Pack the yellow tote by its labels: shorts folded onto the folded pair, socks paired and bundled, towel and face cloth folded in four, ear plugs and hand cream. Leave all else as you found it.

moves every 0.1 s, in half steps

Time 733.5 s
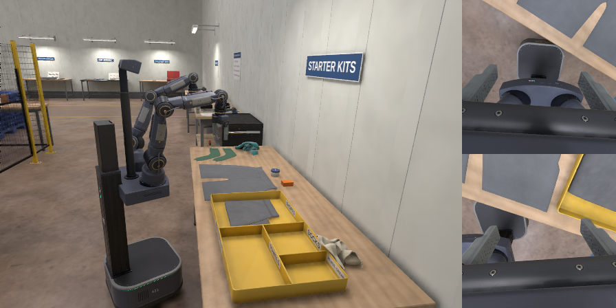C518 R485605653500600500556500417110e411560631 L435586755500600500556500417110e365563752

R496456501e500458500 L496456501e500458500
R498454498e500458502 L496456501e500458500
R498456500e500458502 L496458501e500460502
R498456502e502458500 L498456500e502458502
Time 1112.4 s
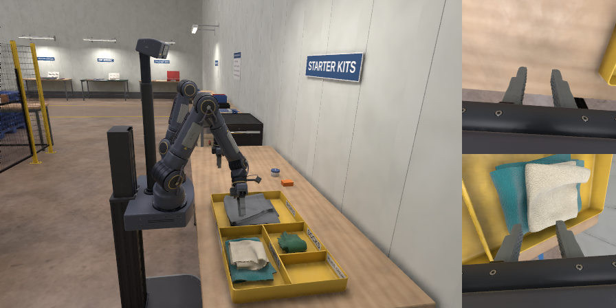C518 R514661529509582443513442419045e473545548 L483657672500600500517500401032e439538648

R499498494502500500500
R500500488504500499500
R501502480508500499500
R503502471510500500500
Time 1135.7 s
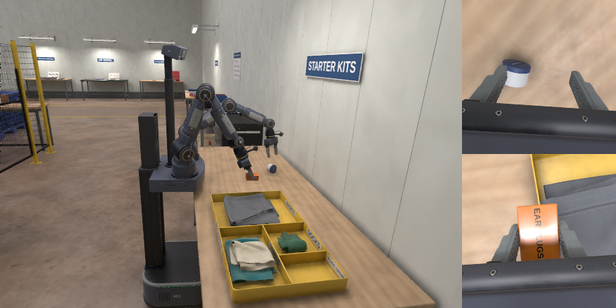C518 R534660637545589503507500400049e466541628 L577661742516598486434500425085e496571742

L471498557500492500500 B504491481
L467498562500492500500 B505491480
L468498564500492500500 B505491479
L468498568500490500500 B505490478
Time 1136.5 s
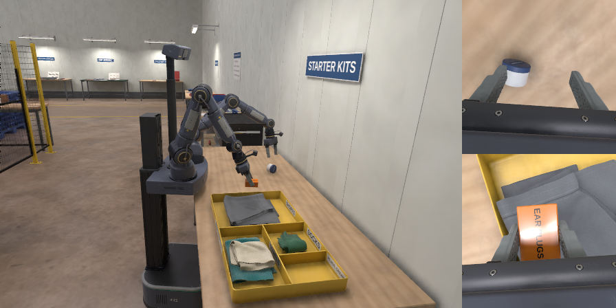C518 R531660614545589497494500400049e462541613 L576660742516598486435500424085e500563736

L463498573500492500500 B506489476
L463500575500490500500 B505489475
L463498573502490500500 B505489476
L463496573502490502500 B506490476
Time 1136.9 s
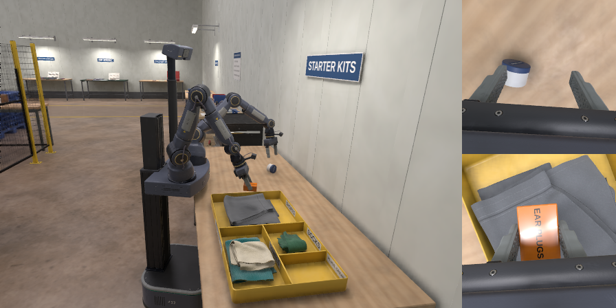C518 R528660600545589494486500401049e460541605 L576660742516598486434500425085e503561733

L463498573500490502500 B506490476
L465500572500490500500 B505489477
L466498566500492500500 B505490478
L466496566500492500500 B505490478
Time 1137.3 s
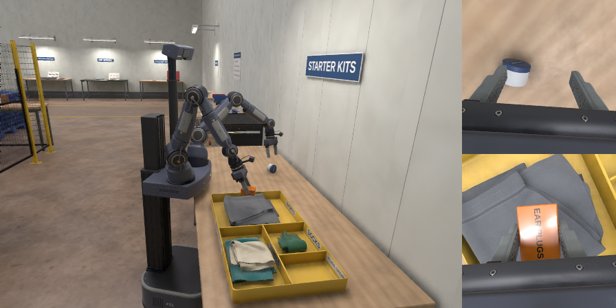C518 R525660588544589491479500402049e457541598 L576660742516598486434500425085e505559730

L468498566500492500500 B505490478
L469500562500492500500 B505491480
L469498560500492500500e491498518 B505491480
L472498555500492500500 B504492482
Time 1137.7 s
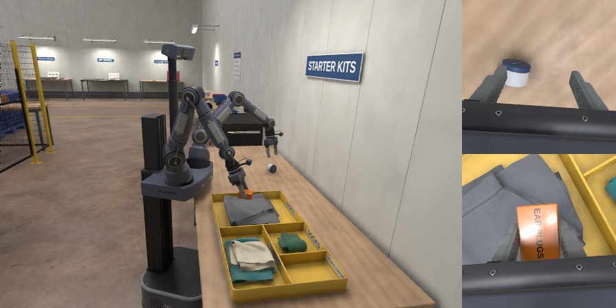C518 R521660577544589488473500404049e453541591 L577660742515598486434500425085e508558726

L474498551500492500500 B504492483
L474498551500494500500 B504493484
L477498546500494500500 B503494485
L480498540500494500500 B503494486
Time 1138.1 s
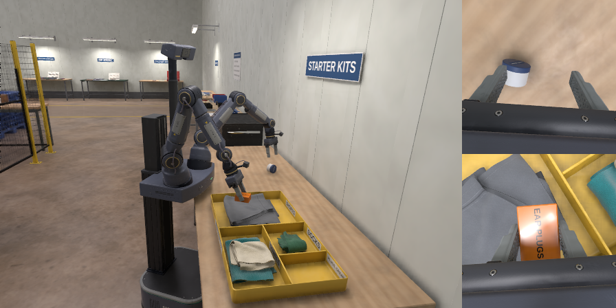C518 R517660569543589486468500405049e451541587 L577660742515598486434499425085e510558723

L479498536502494500500 B503494487
L484498529502496500500 B502495490
R498500498 L488498526500498500500 B502496492
L488498524500498500500 B502497493
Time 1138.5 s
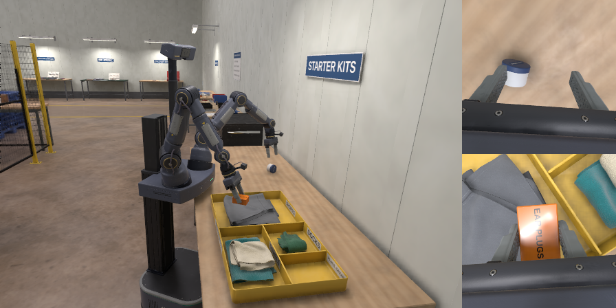C518 R514660564543589484465500406049e449541583 L577660742515598486434500425085e511558720

L490498516500498500500 B501498494
L491498509500498500500 B501498496
L493498507 B501499498
hold
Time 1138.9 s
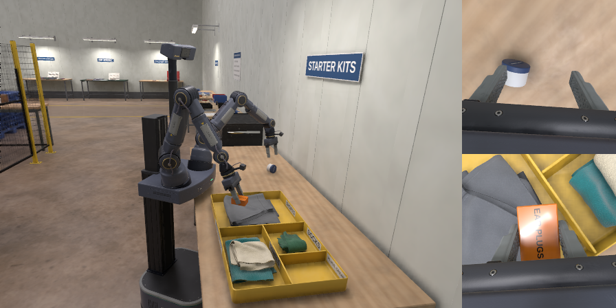C518 R513660562542589484464500407049e448541582 L577660742515598486434500425085e511558719

hold
hold
hold
L500498498502500502500
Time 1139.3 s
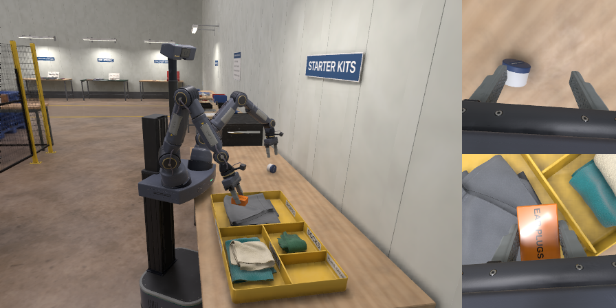C518 R514660562542589484464500407049e448541582 L577660742515598486434500425085e511558719

L500498498505500503500
L502500498507502507500
L504500499509502509500
L508500499514502512500
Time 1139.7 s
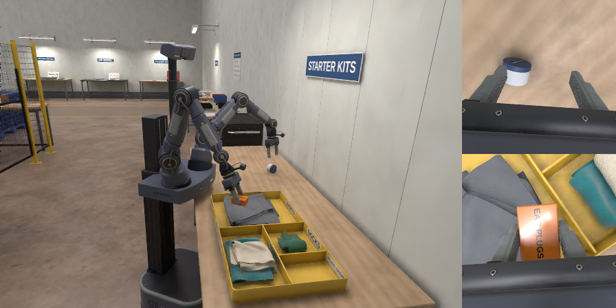C518 R514660562542589484464500407049e448541582 L577661742511599490434500425085e514559716

L508502497519504515500
L508504499519504515500
L508506499519502515500
L508508501519502517500
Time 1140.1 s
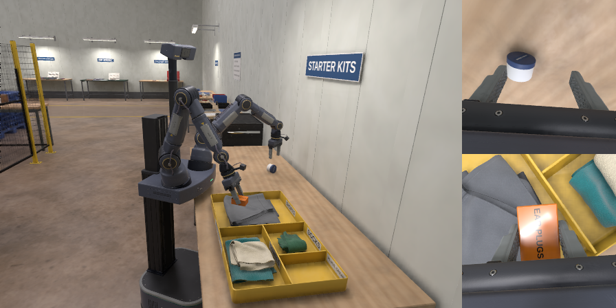C518 R514660562542589484464500407049e448541582 L580662742499600505432503427085e520563710

L508508501519504517500
L506510501519504515500
L504510501519504515500
L505510503519504517500
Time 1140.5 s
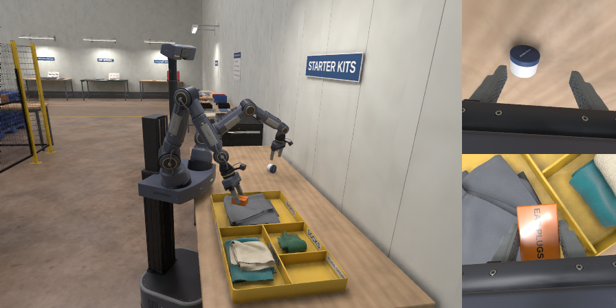C518 R514660562542589484464500407049e448541582 L582664742486597519429504429085e526570703

L505510503519504517500
L505512503519502515500
L503512506519502515500
L503512506521502515500
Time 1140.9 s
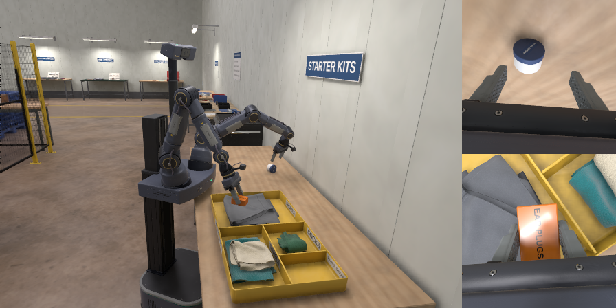C518 R514660562542589484464500407049e448541582 L583667743475591533427505432085e533579697

L503514506521502515500
L501518508521502515500
L501522508521502515500
L501524508520502513500
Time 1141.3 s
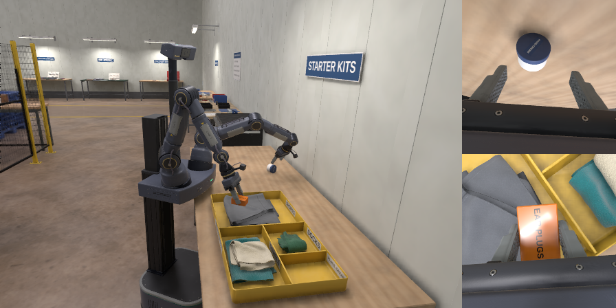C518 R514660562542589484464500407049e448541582 L584672745465581547426507434085e538591693

L501524508520502513500
L499526508520502513500
L500526510521502515500
L500524510518500513500
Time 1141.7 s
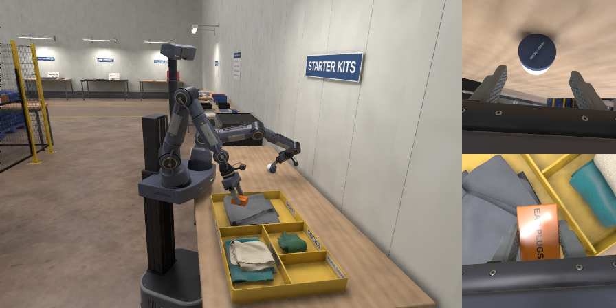C518 R514660562542589484464500407049e448541582 L585678747458568560424509436085e541604691

L499520506513500508500
L497512505509502505500
L496506503505502503500
L498502500502500502500
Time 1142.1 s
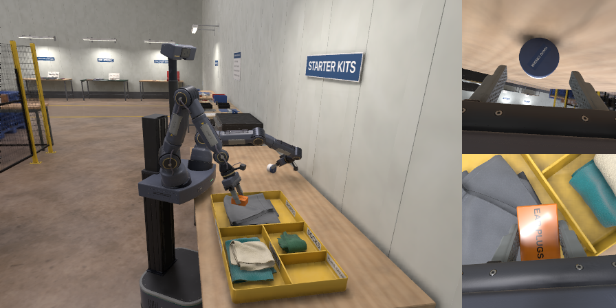C518 R514660562542589484464500407049e448541582 L585681748455562565423510437085e542612691

hold
L498498500
hold
hold
hold
L498498498
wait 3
L496500501
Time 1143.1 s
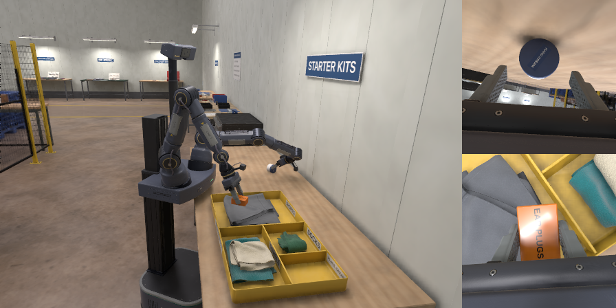C518 R514660562542589484464500407049e448541582 L585681748455561565423510437085e542613691

L494502503
L491508508
L490512512
L490512514
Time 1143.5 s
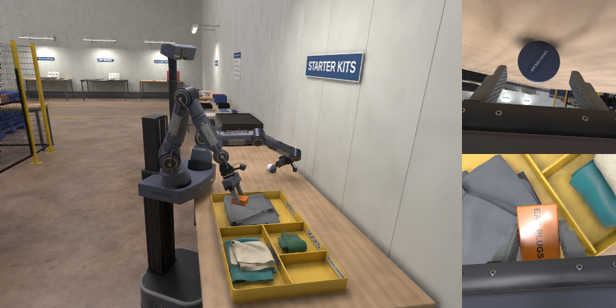C518 R514660562542589484464500407049e448541582 L584684750455561565423510437085e542613691

L488512514500500500497
L488514514
L488512514
L488512514
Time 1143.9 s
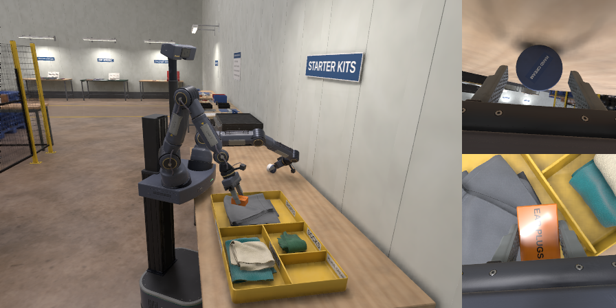C518 R514660562542589484464500407049e448541582 L582687753455561565423510437082e542614692

L488512514
L488512514
L488512514500500500497
L488512514
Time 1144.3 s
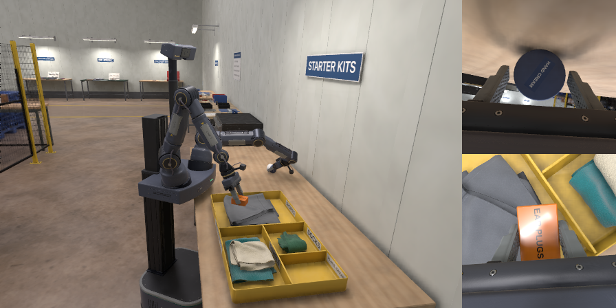C518 R514660562542589484464500407049e448541582 L580690756455561565423510437079e543615693

L488510514
L489506510
L493504505
hold
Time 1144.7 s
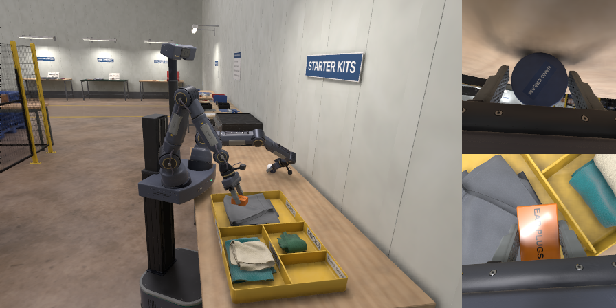C518 R514660562542589484464500407049e448541582 L578692758455561565423510437079e543615694

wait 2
L498498498500500500496
L498500498500500500492
hold
L500500500
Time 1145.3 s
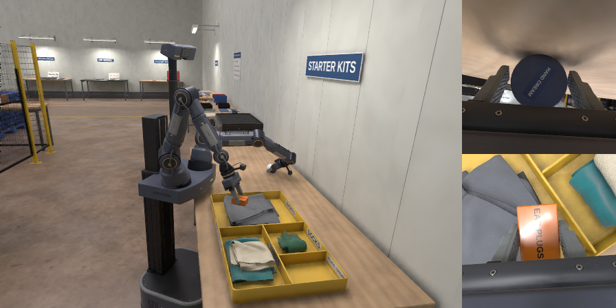C518 R514660562542589484464500407049e448541582 L578692758455561565423510437076e543616694

hold
hold
L496496499500500498497
hold
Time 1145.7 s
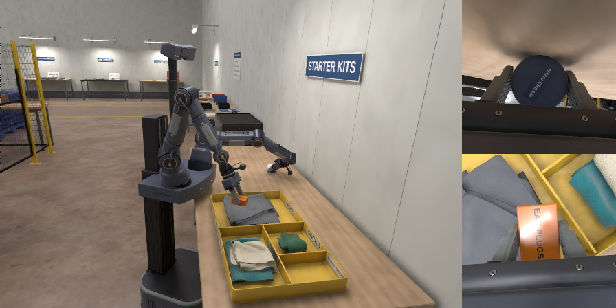C518 R514660562542589484464500407049e448541582 L578692758455561565423510437068e543616694

L498498500
hold
L498498500500500500496
L498498498
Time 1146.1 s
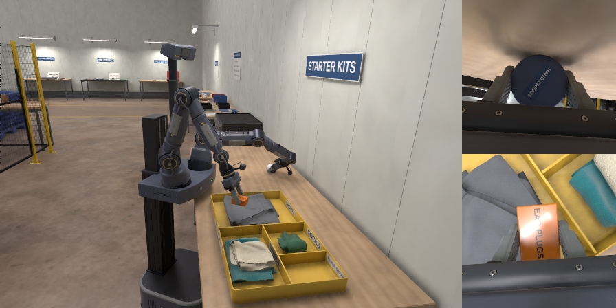C518 R514660562542589484464500407049e448541582 L578692758455561565423510437065e543615694

L498498498500500500494
hold
hold
hold
L498498500500500500490
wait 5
L498494498
L496490499498502498500
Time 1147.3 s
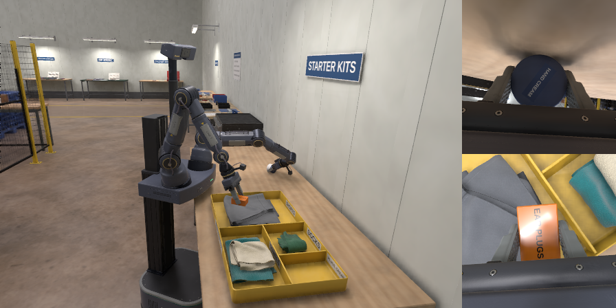C518 R514660562542589484464500407049e448541582 L578692758455561565423510437064e543615694

L496482499495502497500
L496476499493502495500
L496472499489502494500e497462494
L495470495487502492500e493452497
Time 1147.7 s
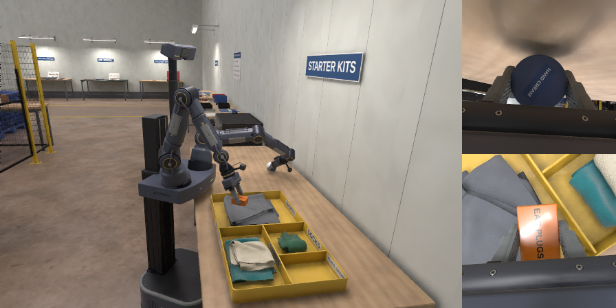C518 R514660562542589484464500407049e448541582 L578688758458567562422509438064e542608693

L495474493484502490500e488444504
L492478491480504489500e487442508
L494480487480504487500
L493482483480504487500
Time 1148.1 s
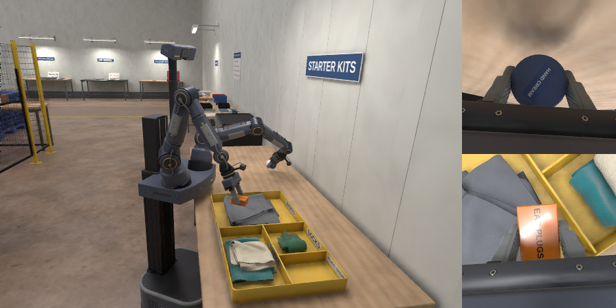C518 R513660562542589484464500407049e448541582 L577684756466578553421507439064e539595694

L493484479480504487500
L494486477478504487500
L494488475478504487500
L492490475480504487500
